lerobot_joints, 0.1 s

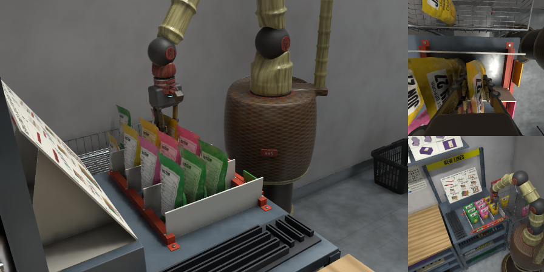R joints 39 8 37 98 0 37 97, 425 -316 106, 0 0 -100, -70 71 1, 28. Torso joints 259. Base. Camera 1493 -22 600, -90 -15 -40, -15 99 -3
{"j1.pos": 38.8, "j2.pos": 8.2, "j3.pos": 37.0, "j4.pos": 97.6, "j5.pos": 0.1, "j6.pos": 37.3, "j7.pos": 96.6, "grip.pos": 22, "t1.pos": 259.0, "forward.pos": 0.0, "left.pos": 0.0, "turn_left.pos": 0.0}

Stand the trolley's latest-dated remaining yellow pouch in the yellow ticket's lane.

{"j1.pos": 38.8, "j2.pos": 8.8, "j3.pos": 37.6, "j4.pos": 97.6, "j5.pos": 0.0, "j6.pos": 36.2, "j7.pos": 96.6, "grip.pos": 21, "t1.pos": 259.0, "forward.pos": -0.1, "left.pos": -0.1, "turn_left.pos": 0.0}
